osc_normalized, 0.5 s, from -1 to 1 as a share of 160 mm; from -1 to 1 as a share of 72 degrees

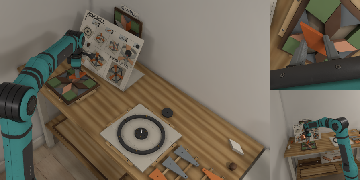R 584 469 69, 0 1 -100, -52 -86 -1, 37. Camera 74 -638 1176, 45 54 -71, 81 -59 7

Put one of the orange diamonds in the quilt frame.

[0.022, -0.031, -0.058, 0.000, 0.000, -0.018, 0.43]
